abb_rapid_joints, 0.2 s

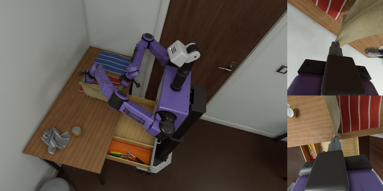R joints 96 43 90 134 41 103 -119, 403 -73 354, 37 8 -92, -1 -100 -9, 2. L joints 104 -10 57 53 -73 -63 -69, 683 -72 323, 58 -1 -81, -34 91 -25, 2. Torso joints 828. Base. Camera 215 655 1365, 1 -58 -82, -97 -21 14
T_ROB_R: MoveAbsJ [95.8,43.2,89.6,134.0,41.0,103.4,-118.9], vmax, fine, tool0;
T_ROB_R: g_MoveTo 1.6;
T_ROB_L: MoveAbsJ [104.5,-9.6,56.9,53.0,-73.1,-63.5,-69.4], vmax, fine, tool0;
T_ROB_L: g_MoveTo 2.1;
Set_torso [828.4];
Set_base [0.0,0.0,0.0];

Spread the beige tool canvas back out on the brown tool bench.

T_ROB_R: MoveAbsJ [93.3,37.2,87.2,131.2,37.1,102.4,-114.8], vmax, fine, tool0;
T_ROB_R: g_MoveTo 2.7;
T_ROB_L: MoveAbsJ [103.4,-6.8,55.2,55.6,-74.5,-60.8,-69.7], vmax, fine, tool0;
T_ROB_L: g_MoveTo 3.0;
Set_base [-0.2,0.0,0.0];
